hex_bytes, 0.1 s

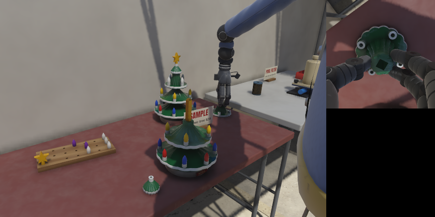R 314 460 1256, -1 100 0, 4 0 -100, 27, tips 0 -25 176, 15 25 177, -15 24 178. Base. Camera 1268, 0 37 93, 100 0 0

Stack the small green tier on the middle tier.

8078077F0800800800EB8800800800800800800800800800800800800
